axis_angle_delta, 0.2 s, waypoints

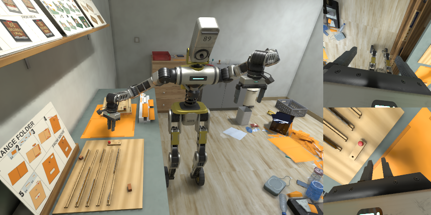R 240 -587 922, 14 -12 -98, -62 -78 1, 25. L 464 155 1226, 0 0 -100, 0 -100 0, 110. Base. Camera 1208 -337 1603, -87 7 -48, 8 100 2

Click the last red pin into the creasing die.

right position: 4.9 0.3 -0.8; rotation: 0.09 0.03 1.00 6.3
left position: 0.0 0.0 0.0
base: 0.0 0.0 0.0
